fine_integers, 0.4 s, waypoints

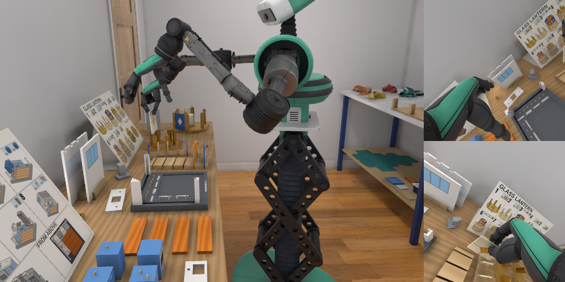R 529 144 226, 1 0 -100, 99 14 1, 0, tips 15 39 124, 23 52 125, 6 53 125, -9 38 58, -22 42 51. L 398 448 336, -1 0 -100, -99 -14 1, 96, tips 15 12 123, 21 -106 124, 4 -106 125, -13 -107 122, -28 -104 102. Base. Camera -20 1393 513, 23 -93 -30, -97 -23 -2
52906,14367,22607,20616,23686,94,0,1488,3876,12374,2342,5242,12514,621,5260,12496,-944,3777,5813,-2197,4199,5074,39827,44788,33606,23656,-20597,-164,9600,1510,1201,12308,2107,-10567,12423,400,-10620,12530,-1251,-10691,12154,-2805,-10441,10220,0,0,0

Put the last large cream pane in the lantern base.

51990,-1110,24632,24003,19907,309,0,1693,5700,11643,2178,4297,12139,586,4308,12021,-954,3770,5817,-2173,4207,5061,39818,44699,33667,23665,-20600,-174,9600,1510,1201,12308,2107,-10567,12423,400,-10620,12530,-1251,-10690,12154,-2805,-10441,10220,-3,17,5
